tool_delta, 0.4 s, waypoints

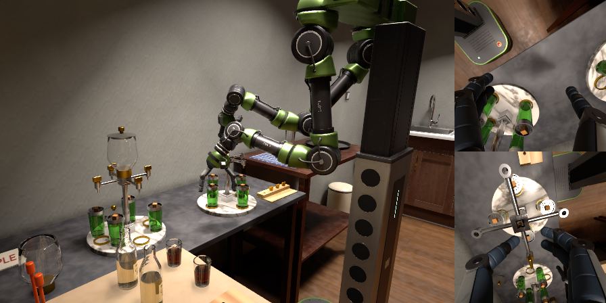R 10 303 1393, 7 100 -6, 62 -9 -78, 34, tips 0 -26 146, 12 25 147, -12 25 146. L -30 434 1176, 0 100 -1, -98 0 -19, 118, tips 0 68 145, 12 -67 146, -12 -67 146. Base. Camera 608, 0 23 97, 100 -2 0

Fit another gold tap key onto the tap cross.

R664507541499500494501t500500500i500500500m500500500 L500500500500500500500t500500501i500500500m500500500 B500500500
